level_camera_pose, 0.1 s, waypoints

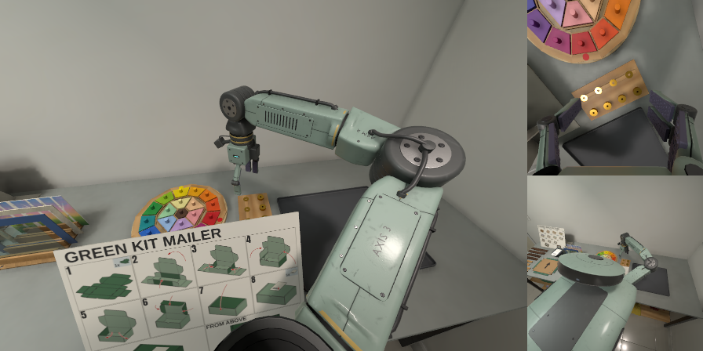R -59 397 453, 0 100 1, 33 -1 95, 102. Base. Camera 1354, 0 64 77, 100 0 0
R485599363500600501533499595102 B500500500

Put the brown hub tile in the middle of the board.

R491599364500600500533500594120
